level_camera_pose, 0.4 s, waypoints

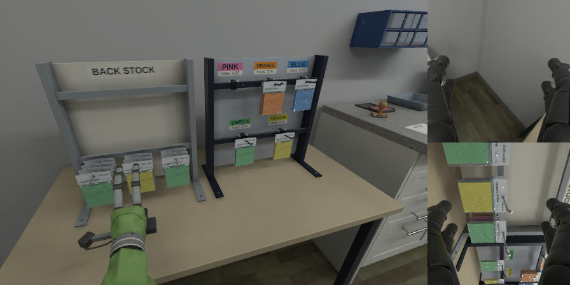R -206 355 408, -28 0 96, 0 -100 0, 126, tips 18 -71 147, 18 72 147, -18 71 147, -18 -72 146. L -608 143 150, -87 20 44, 40 -21 89, 126, tips 18 74 147, 18 -74 147, -18 -74 147, -18 74 147. Base. Head -5 27. Camera 513, 0 46 89, 100 0 0
R449589352472500596500400500126t500500500i500500500m500500500r500500500 L348536287413520544540479589126t500500500i500500500m500500500r500500500 B500500500 E500500

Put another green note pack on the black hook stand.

R423598344471500596500400500126 E499500
